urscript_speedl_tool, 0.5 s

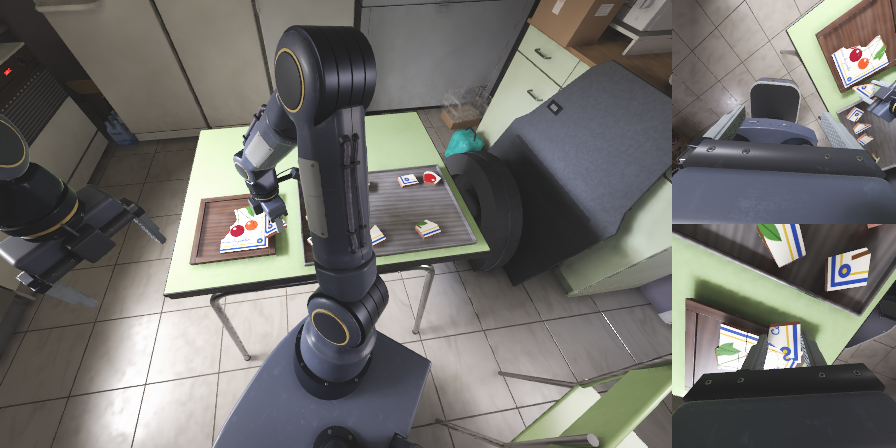R -170 615 431, 0 100 0, 58 0 -82, 46. L -320 369 176, 0 100 0, 49 0 87, 110. Base. Head -60 55. Camera 686, 0 82 57, 100 0 0

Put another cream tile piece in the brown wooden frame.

speedl(in_tool([-0.243, -0.072, 0.004, -0.01, 0.01, 0.62]), a=5) # right
rq_move(174) # right
speedl(in_tool([0.000, -0.001, 0.000, 0.00, 0.00, 0.00]), a=5) # left
rq_move(0) # left
set_base([0.000, 0.000, 0.000])
set_head([0.00, 0.00])
